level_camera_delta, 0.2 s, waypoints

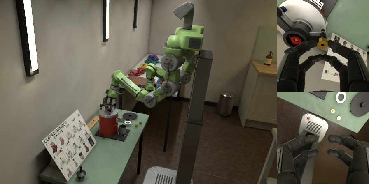R 131 792 1690, 0 100 -1, -17 0 99, 20, tips 19 -18 131, 18 18 130, -18 18 130, -18 -18 130. L -178 816 1569, -26 96 -7, 25 0 -97, 18, tips 19 16 146, 18 -18 146, -18 -7 143, -18 6 143. Base. Camera 1811, 3 40 92, 100 -7 0

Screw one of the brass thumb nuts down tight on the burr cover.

R500500500500500500499t500500500i500500500m500500500r500500500 L500500508501562500484t500485494i500523491m500511495r500489495 B500500500
